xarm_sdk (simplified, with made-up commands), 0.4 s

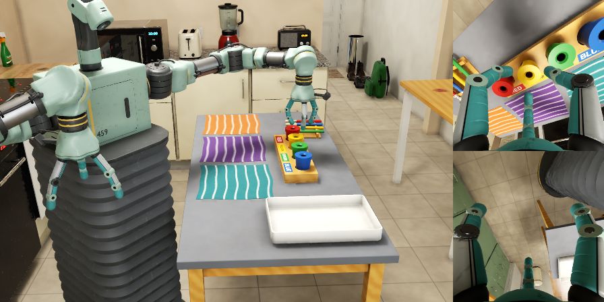R 342 -248 252, 0 0 -100, 0 100 0, 142, tips 0 -82 147, 71 41 147, -71 41 147. L 321 659 140, 0 0 -100, 65 -76 0, 59, tips 0 38 147, 33 -19 147, -32 -19 147. Base. Camera 1195 -689 739, -62 67 -41, 74 67 -3
right.set_servo_cartesian([342.1, -247.9, 251.8, -179.9, -0.1, -180.0])
right.set_gripper_position(850)
right.move_thumb(0.0, -81.8, 146.7)
right.move_index(70.7, 40.8, 146.7)
right.move_middle(-70.7, 40.8, 146.7)
left.set_servo_cartesian([321.1, 658.8, 139.5, -180.0, 0.2, 40.9])
left.set_gripper_position(354)
left.move_thumb(0.0, 37.7, 146.7)
left.move_index(32.7, -18.9, 146.7)
left.move_middle(-32.3, -18.6, 146.9)
base.move(0.0, 0.0, 0.0)

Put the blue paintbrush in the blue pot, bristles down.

right.set_servo_cartesian([343.2, -249.9, 251.1, -180.0, -0.2, -180.0])
left.set_servo_cartesian([321.9, 657.4, 140.5, -179.9, 0.2, 41.0])
left.set_gripper_position(358)
left.move_thumb(0.0, 37.9, 146.8)
left.move_index(33.1, -19.0, 146.8)
left.move_middle(-32.5, -18.9, 146.9)
base.move(-4.5, 5.0, 0.1)
